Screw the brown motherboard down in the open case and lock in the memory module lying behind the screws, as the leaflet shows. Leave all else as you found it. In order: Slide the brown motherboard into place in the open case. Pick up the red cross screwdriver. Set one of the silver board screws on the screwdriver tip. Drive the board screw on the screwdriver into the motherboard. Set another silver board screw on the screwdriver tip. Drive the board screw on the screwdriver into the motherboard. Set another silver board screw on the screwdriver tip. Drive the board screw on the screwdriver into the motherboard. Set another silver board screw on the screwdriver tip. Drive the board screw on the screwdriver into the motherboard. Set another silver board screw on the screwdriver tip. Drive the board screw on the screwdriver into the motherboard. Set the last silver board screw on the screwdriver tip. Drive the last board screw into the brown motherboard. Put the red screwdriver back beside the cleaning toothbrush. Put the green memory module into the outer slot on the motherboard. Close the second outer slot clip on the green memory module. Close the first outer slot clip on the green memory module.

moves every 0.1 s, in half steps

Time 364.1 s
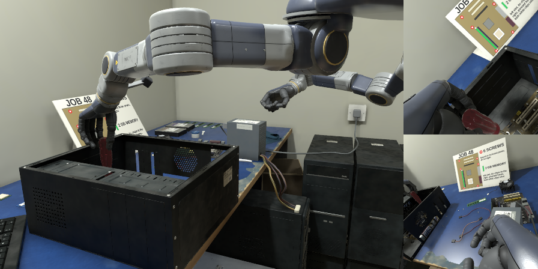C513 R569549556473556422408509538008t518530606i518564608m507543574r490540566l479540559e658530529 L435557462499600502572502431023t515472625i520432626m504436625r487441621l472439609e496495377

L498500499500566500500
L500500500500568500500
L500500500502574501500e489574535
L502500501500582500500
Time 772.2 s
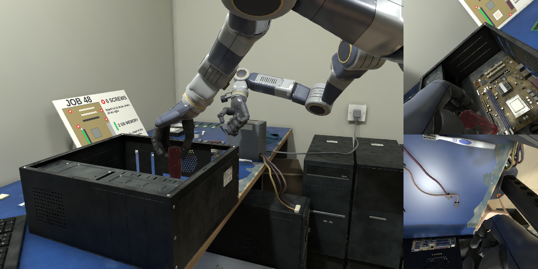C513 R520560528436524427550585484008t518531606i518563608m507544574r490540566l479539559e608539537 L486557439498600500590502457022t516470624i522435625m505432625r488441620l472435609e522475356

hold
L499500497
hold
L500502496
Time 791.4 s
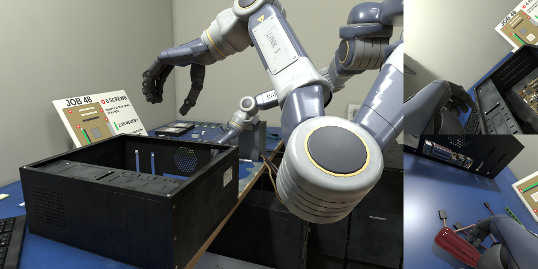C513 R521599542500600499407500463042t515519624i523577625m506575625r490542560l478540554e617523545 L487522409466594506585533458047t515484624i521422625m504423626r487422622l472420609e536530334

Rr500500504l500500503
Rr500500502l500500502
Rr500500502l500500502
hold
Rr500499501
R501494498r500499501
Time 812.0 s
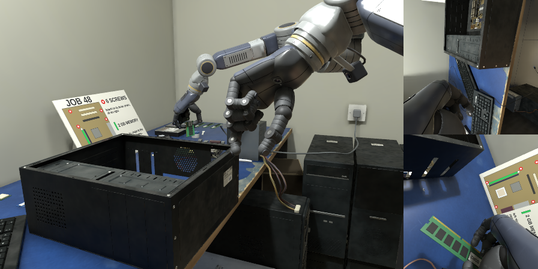C513 R491563539523593527403525496014t517526607i518566608m506544566r490542559l478540553e578484538 L520531358467576444568478431019t515477625i516430626m506456574r490460566l479461559e577513301

R562504451513496484500 L531518514461528484500t500499500i499501500m499500500r500500499
R561502453514496487500 L531518514461528484500m500500501r499500500
R560502454514496487500e510488498 L532518512461526484500t500501500m500500501r500500501e467446519
R555504459511496488500e506502501 L532520512459526483500i500499500e466428523
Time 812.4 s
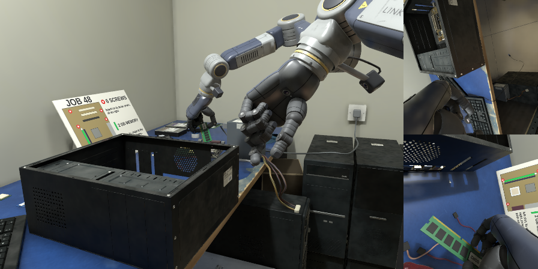C513 R505564529531587538407535496014t517526607i518566608m506544566r490542559l478540553e581479538 L526535361462560430549449429016t515475624i515431626m506457575r490460566l479461559e570503305

R545502465508496489500e504504502 L532518512459526483500e463426528
R537500472507498490500e497502501 L532518512461526484500e465422536
R528500476505498494500e494498499 L531518509464524486500e472420542
R520500483505498496500 L526514507472520488500e477442540
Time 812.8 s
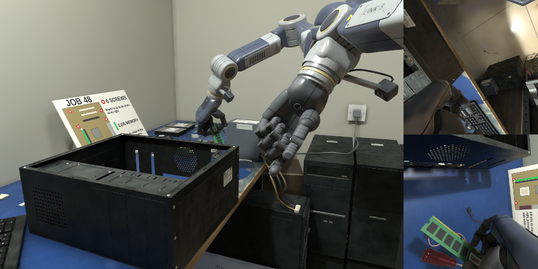C513 R513565523536583543409542496014t517526607i518566608m506544566r490542559l478540553e581479538 L532538363453542422528424442016t515475624i515431626m506457575r490460566l479461559e562485313

R511500492 L514506503486510493500e486478522
hold
R504498497
hold
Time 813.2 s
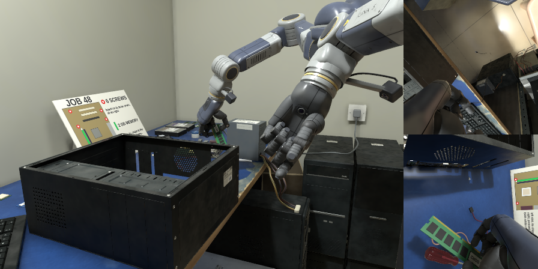C513 R514565522537582544410543496014t517526607i518566608m506544566r490542559l478540553e581479538 L534539364451539422523419446016t515475624i515431626m506457575r490460566l479461559e560483316

L503500499
hold
R503500499
hold
hold
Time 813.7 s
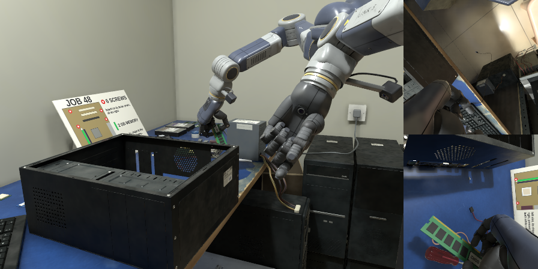C513 R514565522537582544410543497014t517526607i518566608m506544566r490542559l478540553e581479538 L534539364451539422523419445016t515475624i515431626m506457575r490460566l479461559e560483316

hold
R501498498
B500500499
R500498496 B500500498
R499498493500498500500 B500500497
R497498492 B500500497
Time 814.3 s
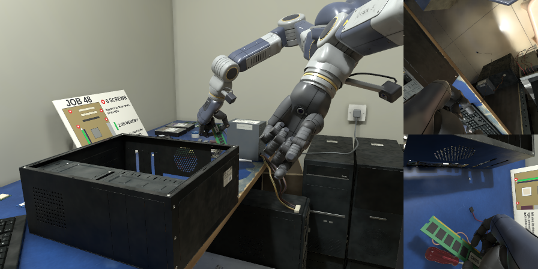C513 R514565522537582544410543496014t517526607i518566608m506544566r490542559l478540553e581479538 L533539364451539422522419445016t515475624i515431626m506457575r490460566l479461559e560483316

R497498492 B500500496
R496498491500498500500 B500500495
R494498490 B500500494
R492498489500498500500 B500500494
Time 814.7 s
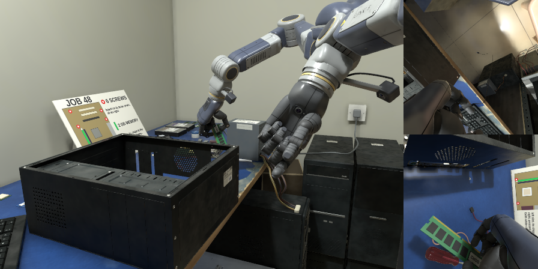C513 R514565522537582544410543497014t517526607i518566608m506544566r490542559l478540553e580479538 L533539366449539423522419445016t515475624i515431626m506457575r490460566l479461559e558483317

R493498487500496500500 B500500493
R491498486 B500500492
R490498486499496502500 B500500491
R489498483499496502500 B500500491
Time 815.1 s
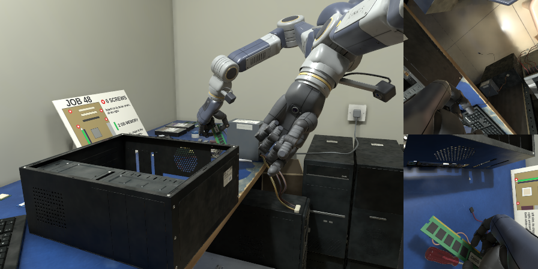C513 R514565522537582544410543496014t517526607i518566608m506544566r490542559l478540553e580480539 L531539368448539424520419444016t515475624i515431626m506457575r490460566l479461559e556483318

R489498483500496500500 B500500490
R487498482500496500500 B500500489
R488498480500496500500 B500500488
R486498479502494501500 B500500488
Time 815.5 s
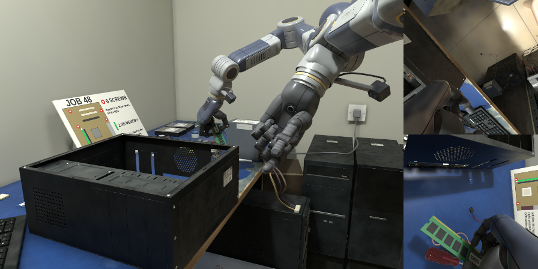C513 R514565522537582544410543496014t517526607i518566608m506544566r490542559l478540553e580481540 L530539371445539426518419444016t515475624i515431626m506457575r490460566l479461559e552483321

R484498478502494501500t499503498i501495497 B500500487
R482498477500494500500e471498494 B500500486
R482498477500494500500 B500500485
R482498475500494500500 B500500485
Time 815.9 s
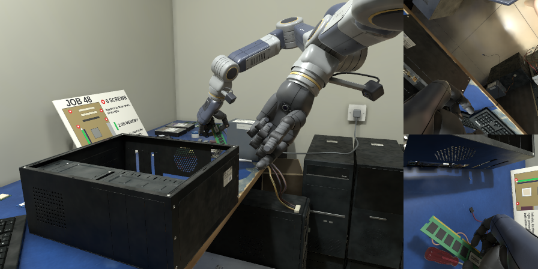C513 R514565522537582545410543496013t517526607i518566608m506544566r490542559l478540553e580481541 L528539375442539429516419443016t515475624i515431626m506457575r490460566l479461559e548483324

R480498474500494500500 B500500485
R480498474500494500500 B500500484
R480498474500494500500 B500500483
R479498471499492502500 B500500483
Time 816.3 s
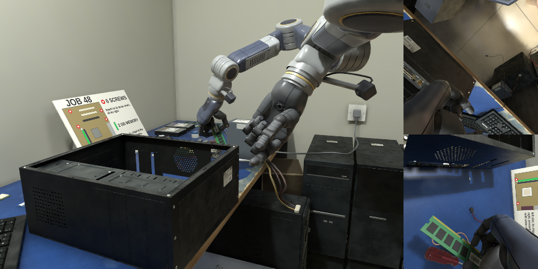C513 R514565522537581544410543497013t517526607i518566608m506544566r490542559l478540553e579482542 L526539380438539432513419442016t515475624i515431626m506457575r490460566l479461559e543483327

R477500470499492502500 B500500482
R475500469500492500500 B500500481
R475498469500492500500e463502490 B500500481
R476496467500492500500e464498488 B500500481
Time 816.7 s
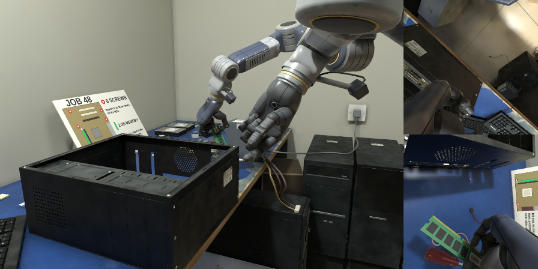C513 R514565522537582544410543496013t517526607i518566608m506544566r490542559l478540553e579483542 L523539385435539435510419442016t515475624i515431626m506457575r490460566l479461559e538483332

R475498466502492501500 B500500480
R475498466502492501500 B500500479
R475498466500492500500 B500500479
R473498466499492502500 B500500479
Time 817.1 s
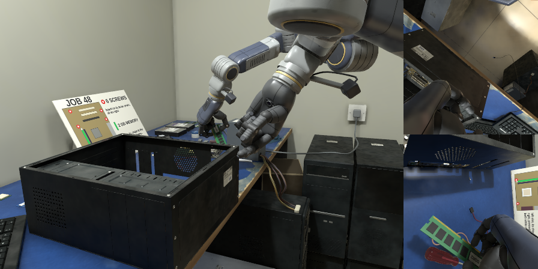C513 R514565522537581545410543496013t517526607i518566608m506544566r490542559l478540553e579484543 L521539392431539440506419441016t515475624i515431626m506457575r490460566l479461559e533483338

R471498465499492502500 B500500478
R471498465500490500500 B500500478
R472498463500490500500e459500483 B500500478
R470498462500490500500 B500500477
